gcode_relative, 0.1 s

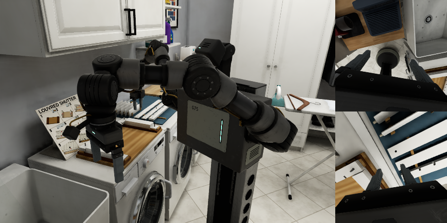R -49 -771 108, 1 0 -100, -97 -24 -1, 51. L 605 60 335, 0 0 -100, 0 -100 0, 110. Base. Camera 825 552 692, -61 -70 -37, -75 66 0

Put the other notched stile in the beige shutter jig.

T1 G91 G1 X-24.8 Y-5.3 Z0.0 A-0.6 B-0.1 C-8.1 S50.5
